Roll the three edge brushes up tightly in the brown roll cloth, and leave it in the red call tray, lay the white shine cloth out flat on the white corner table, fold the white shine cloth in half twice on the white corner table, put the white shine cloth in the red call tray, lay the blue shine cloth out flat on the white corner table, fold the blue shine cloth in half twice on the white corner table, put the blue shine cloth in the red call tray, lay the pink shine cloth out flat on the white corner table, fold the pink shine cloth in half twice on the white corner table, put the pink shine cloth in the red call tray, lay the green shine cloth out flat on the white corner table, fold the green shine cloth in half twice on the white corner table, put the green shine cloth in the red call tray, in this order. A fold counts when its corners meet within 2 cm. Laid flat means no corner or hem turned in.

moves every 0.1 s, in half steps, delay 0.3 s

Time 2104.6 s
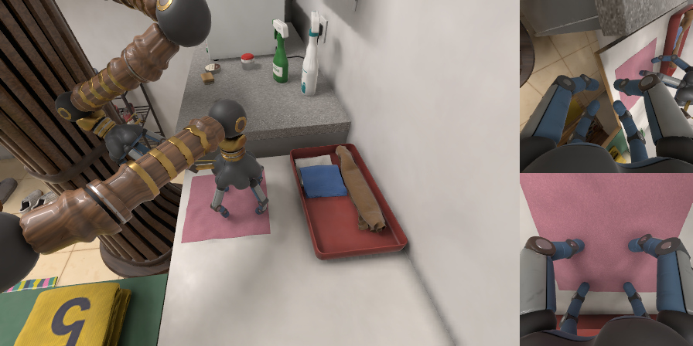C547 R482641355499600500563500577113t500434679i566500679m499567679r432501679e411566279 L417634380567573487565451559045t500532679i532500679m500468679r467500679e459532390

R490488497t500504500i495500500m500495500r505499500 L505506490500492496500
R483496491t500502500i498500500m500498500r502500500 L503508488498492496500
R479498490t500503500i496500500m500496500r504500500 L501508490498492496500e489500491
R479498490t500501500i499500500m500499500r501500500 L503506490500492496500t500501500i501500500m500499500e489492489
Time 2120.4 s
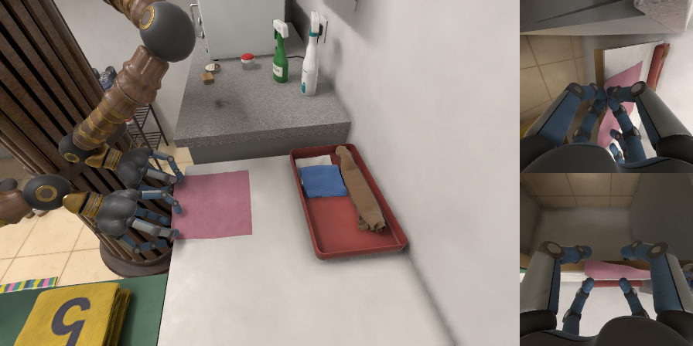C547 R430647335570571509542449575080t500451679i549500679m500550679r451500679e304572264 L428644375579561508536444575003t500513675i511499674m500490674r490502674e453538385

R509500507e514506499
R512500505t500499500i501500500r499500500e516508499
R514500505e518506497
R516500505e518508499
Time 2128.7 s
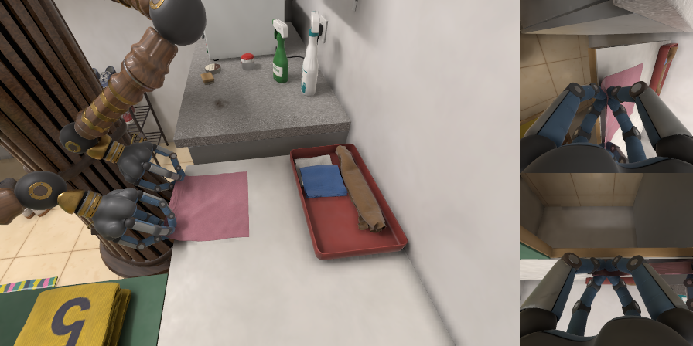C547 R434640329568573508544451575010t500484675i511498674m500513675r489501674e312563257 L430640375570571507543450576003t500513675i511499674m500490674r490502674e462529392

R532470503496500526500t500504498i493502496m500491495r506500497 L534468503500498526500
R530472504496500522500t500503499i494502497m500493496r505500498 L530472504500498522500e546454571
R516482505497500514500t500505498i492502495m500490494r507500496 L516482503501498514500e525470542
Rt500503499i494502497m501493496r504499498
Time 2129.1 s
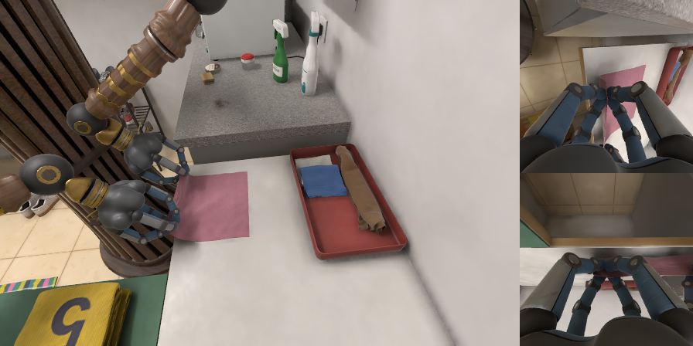C547 R439634330556583506551460576009t500484675i511498674m500513675r489500673e332555250 L436634376556583508550459576003t500513675i511499674m500490674r490502674e475518408

Ri496502498m501494497
hold
Ri495502498r504499498
L502500504
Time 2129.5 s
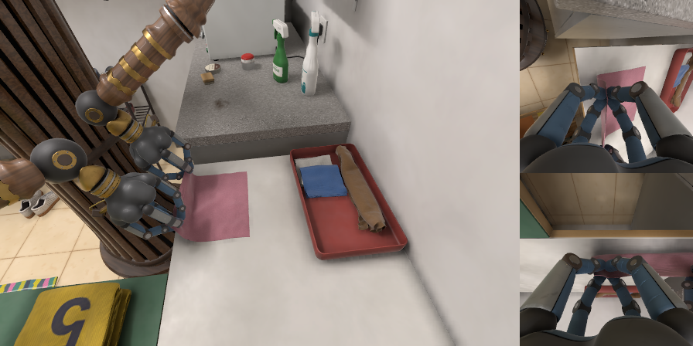C547 R441632330551586505553464577009t500485675i510498674m499513675r489501674e341551248 L438632376550586509552462576003t500513675i511499674m500490674r490502674e478514413

Ri495502497
Rm500493496
hold
hold
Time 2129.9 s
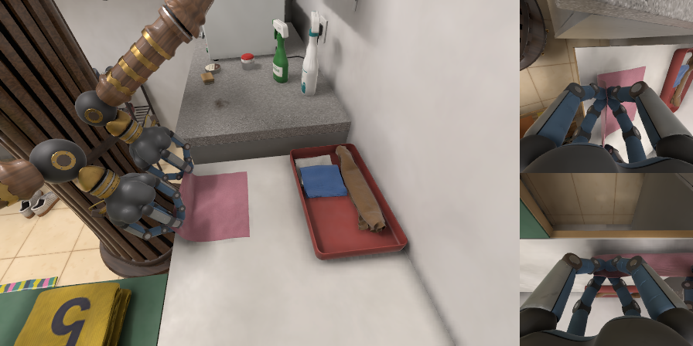C547 R441633330551586505553464577009t500485675i510498675m500514676r489501674e341551248 L438632376550586509552462576003t500513675i511499674m500490674r490502674e478515413

Re486516503
Re473540512
Re465552517
Re466558523
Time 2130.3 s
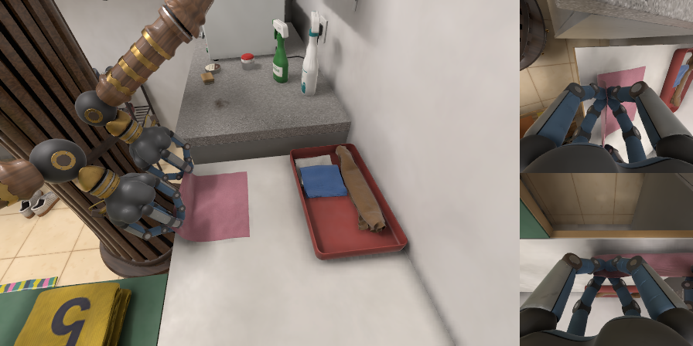C547 R441633330551586505553464577009t500485675i510498675m499514676r489501674e340553249 L438632376550586509552462576003t500513675i511499674m500490674r490502674e478515413

Re466556523
Re468556527
Re470558530
Re470554530
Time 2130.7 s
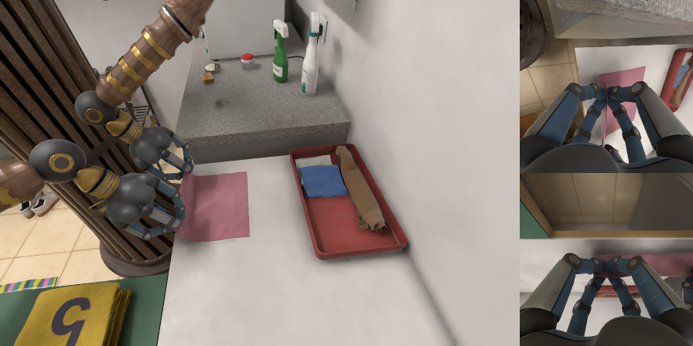C547 R441632330551586505553464577009t500485675i510498675m499514676r489501674e332565253 L438632376550586509552462576003t500513675i511499674m500490674r490502674e478515413

Re482536522
hold
hold
hold
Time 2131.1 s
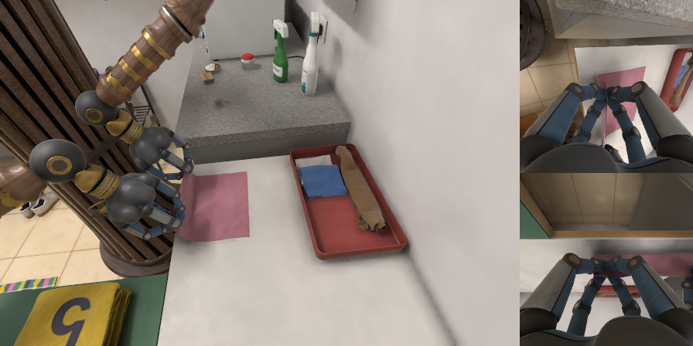C547 R441633330551586505553464577009t500485675i510498675m499514676r489501674e326576259 L438632376550586509552462576003t500513675i511499674m500490674r490502674e478514413

Le511530517
Le518550529
Le517558531
Le515560531
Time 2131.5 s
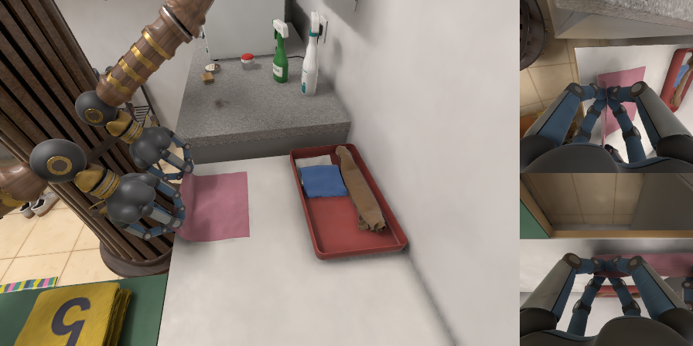C547 R441633330551586505553464577009t500485675i510498675m499514676r489501674e326576259 L438632376550586509552462576003t500513675i511499674m500490674r490502674e479517414

L498500502e512556529
Le508558527
hold
hold
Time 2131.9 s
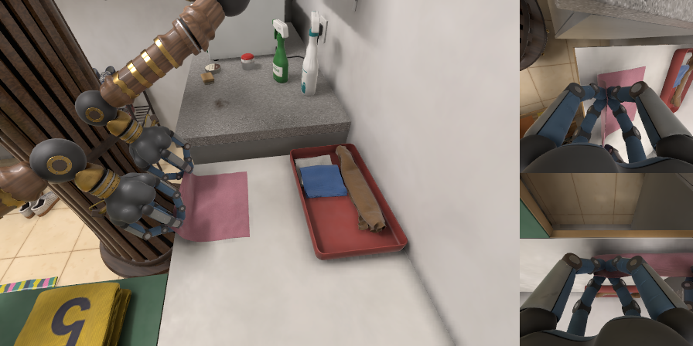C547 R441633330551586505553464577009t500485675i510498675m499514676r489501674e326576259 L438632376550586509552462576003t500513675i511499674m500490674r490502674e482529421

hold
R510490501499500508500 L510488503499500508500
R522480502499500518500 L522478504499498518500
R531476506498500526500t500504498i493502496m500491495r506499497 L535476505502498526500
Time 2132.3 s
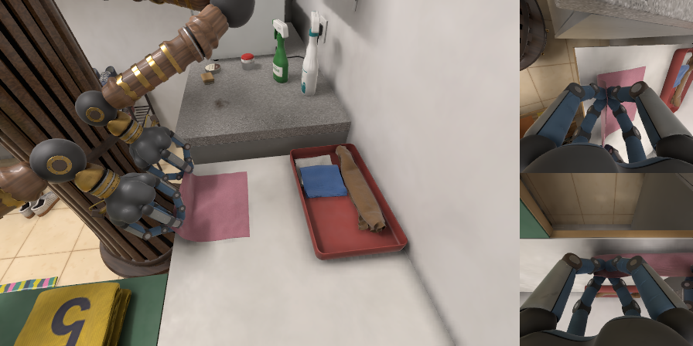C547 R441633330551586505553464577009t500485675i510498675m499514676r489501674e326576259 L438632376550586509552462576003t500513675i511499674m500490674r490502674e483533423

R535476505496500530500t500506497i491502494m500489493r509499495 L539474505502498530500
R532474503496500530500t500508496i488502493m500486492r511499494 L534472503503498532500
R528476504496500530500t500510495i485502491m500483490r514499492 L530476504502498530500
R526478502496500528500t500511493i483502489m501481488r516499489 L528478504502498530500
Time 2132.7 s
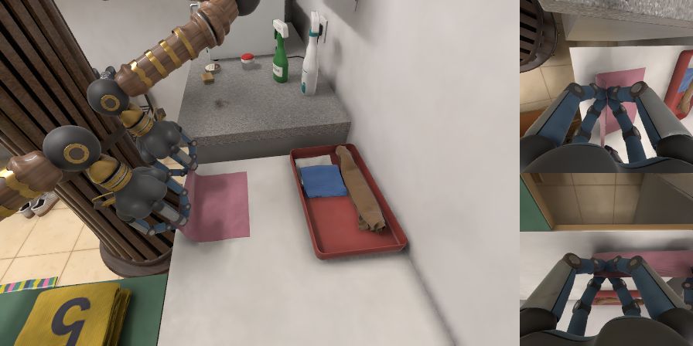C547 R447628330535594504559475577009t500485675i510498675m500513675r490501674e348571256 L444627376534593510557470577003t500513675i511499674m500490674r490502674e489529439

R528482502496500528500t500513492i480502487m501479486r519499487 L528480504502498530500
R530486504496500528500m501479486 L530486504502500530500
R530490504496500528500 L530492504502500530500
R528496504496500528500t500510494i483502490m501482489r516498490 L530498504500500530500
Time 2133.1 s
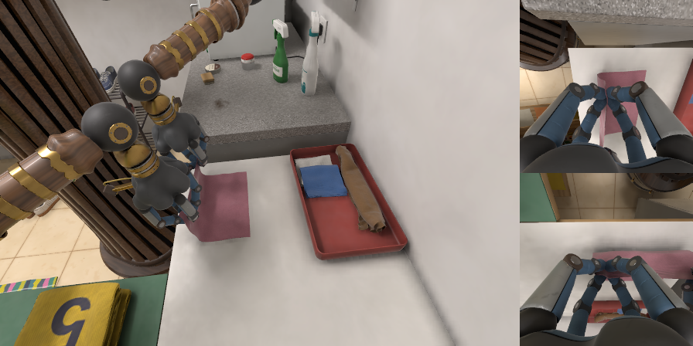C547 R452624330513599502562490577006t500486675i509498674m499512675r490501674e370564256 L450623376512598513561483577003t500513675i511499674m500490674r490502674e493528454

R528502504496500526500t500512493i482502488m501480487r517498489 L531502506500500528500
R530508504498500526500t500507496i489502493m501487492r511498494e578464524 L533508505500500526500e498524530
R530512504498500526500t500502499i495502497m501493496r505498498e580448524 L532514503500500526500
R530512502496500524500t500504498i493502496m501491495r506498496e577458530 L530516504500500526500
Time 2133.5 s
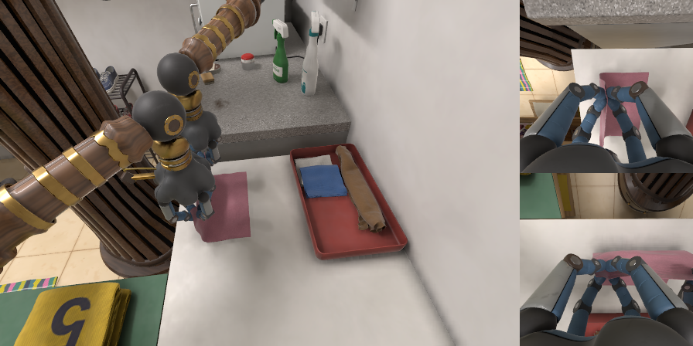C547 R459623331492600499563506578006t500486675i509498675m499512675r490502674e388560261 L457622376490599514564496577003t500513675i511499674m500490674r490502673e493533465

R528514502496500524500t500506496i490502494m501488493r509499494e571468534 L531518506500500524500
R526516504498500522500t500505497i492502495m501490494r508499495e569464537 L530518504498500522500i481501488
R526516504498500520500t500504498i493502496m501491495r507498496e561478539 L526518504498500522500
R526516502498500520500t500506497i490502494m501488493r509498495e560482543 L524520504500500520500
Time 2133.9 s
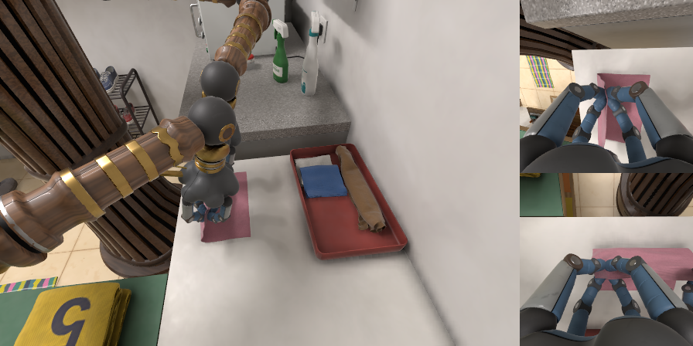C547 R465627331472596497560520577007t500486676i510498675m499513676r490502675e404550267 L463625377471595514564508576003t500513675i511499674m500490674r490503673e493539469

R524520502498500520500t500505498i492502496m501490495r507498496e560478545 L524522504500500520500
R524520502497500518500t500504498m501491495e558488550 L524524504498500520500
R522522502497500518500i494502497m500492496r506499497 L524524504497500518500
R520522502497500518500i493502496m500491495 L522524502497500518500
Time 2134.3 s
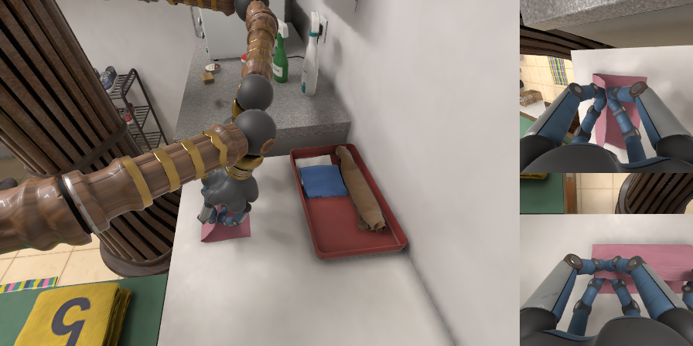C547 R470631331456590496556531577007t500486676i510498675m500513676r490501675e417544276 L469630377455588513562520576003t500513675i511499674m500490674r490503673e491547470

R516522503497500516500t500505497i492502495m500490494r508499496e546506554 L518522503497500516500
R512516501497498512500e540494547 L514518503499500512500
R510508501496498506500e529494536 L510512501499500508500
R504504502498500502500t500504498i493502496m500491495r506499496e518500523 L504506502
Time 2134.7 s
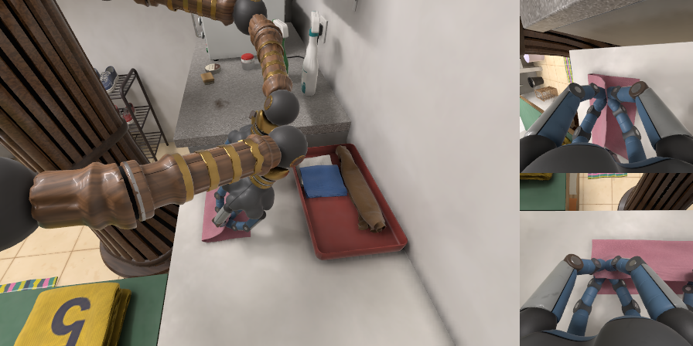C547 R475636332443582495551540576008t500486676i510498675m500513676r489501675e427546287 L474635377443581511558530576003t500513675i511499674m500490674r490503673e489554469

Re509502511 L498500502500500500500
hold
Rr506499497
hold
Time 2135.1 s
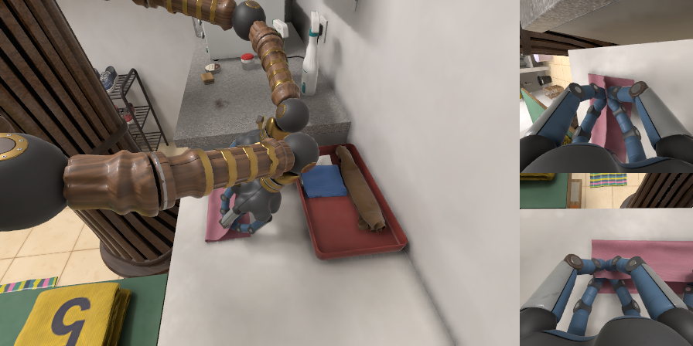C547 R476637332440580494549542576008t500486676i510498675m500513676r489501675e431545291 L475637378439579511557533575003t500513675i511499674m500490674r490503673e489556467

hold
R498498498 L500498500
hold
L498498500
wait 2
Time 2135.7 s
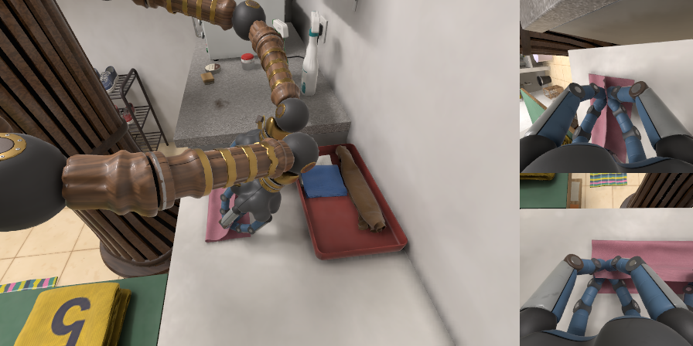C547 R476637331441580494549542576008t500486676i510498675m500513676r489501675e430545290 L476637377440579511557533576003t500513675i511499674m500490674r490503673e489556467

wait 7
R502502500500500502500 L502502502500500502500
R508506499500500504500 L508506501500500504500
R514510499498500506500 L512510501500500506500
R516510501498500506500 L514512501500500506500
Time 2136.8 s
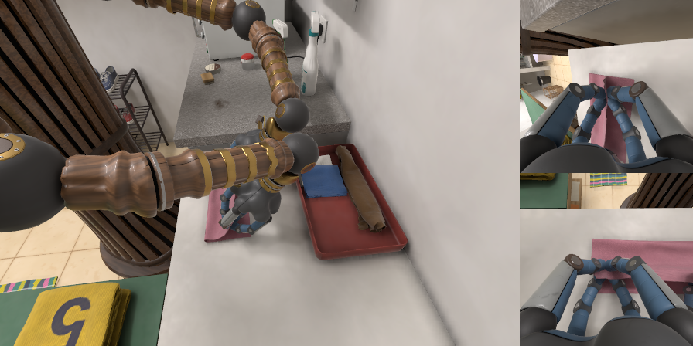C547 R476637331441580494549542576007t500486676i510498675m499513676r489501675e431545291 L476637377439579511557533576003t500513675i511499674m500490674r490503673e489556467

R514510501498500504500 L512512503500500504500
R512508499498500502500 L510510503500500504500
R510506499 L510508501
R510506501500500500500 L510508501
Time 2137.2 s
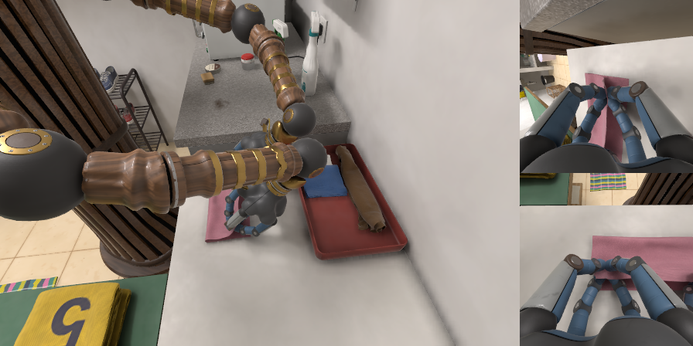C547 R480639331437577494547545576007t500486676i510498675m499513676r489501675e434548297 L479639377436576511555535576003t500513675i511499674m500490674r490503673e488558464

R508504501t500505497i492502495m501489494r508499495 L508506501
R504504500t500504498i493502496m501491495r507499496 L504504502
hold
Rt500505498i492502496m501490495r508498496
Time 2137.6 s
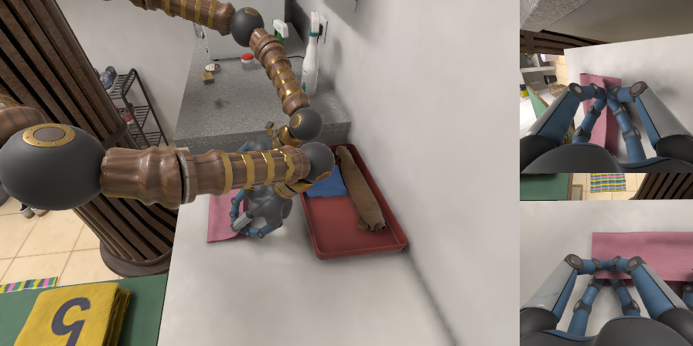C547 R482641331436576494547545576007t500486676i510498675m499513676r489501675e436549301 L481641377435575511554536576003t500513675i511499674m500490674r490503673e487559462

Rt500507497i489502494m501487493r511498494 L500498502
Rt500509495i486502492m500484491r514498492
Rt500511493i483502489m500481488r517498489
Rt500513492i480502487m500478486r519498487
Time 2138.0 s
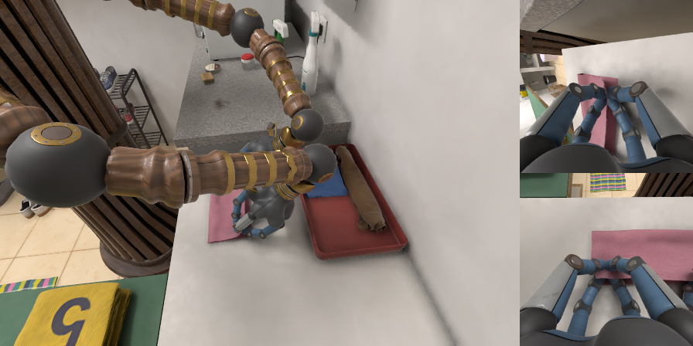C547 R483642331436577494547545576007t500487676i510498676m500513677r490502675e436549301 L482642377435575511555536576003t500513675i511499674m500490674r490503673e487559462

Rt500515491i477502485m500476484r522498485
R498496500t500514491i478502485r521498485 Lt500488492i482501488r517497489
R498492502t500510494i484502490m500482489r515498490 L498492504t500489493i484501490m500516490r515497490
R496488504t500500499i499502498m500496497r501498498 L498484504m500515490r514497491e502492498
R494490502t500492502i511502503m500508502r490498503 L496486504t500494496i490501494m500509494r508497495e502492498
R494494500t500491503i513502504m501510503r488498504 L494492502t500502501i502501501m500498501r497497502e501496492
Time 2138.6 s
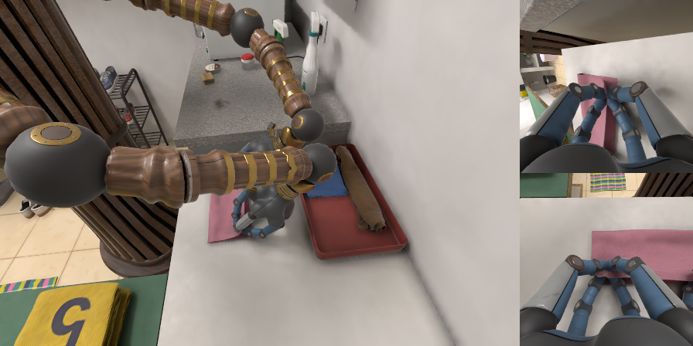C547 R483641331436577494547545576006t500487676i509498676m500512676r490502675e436549301 L482641377435575511555536576004t500513675i511499674m500490674r490503674e487559462

R494496500t500491503i513502504m500510503r487499504e509492509 L494496500t500508503i510501504m500489504r489497505
R496496500t500497501i506501502m500505501r494500502e511486511 L496496498t500508503i511501505m500489505r488497505
Ri501500500m500501500r499500500e511490513 Lt500507502m500490504r489498504
Lt500502501i504500502m500496502r496500502
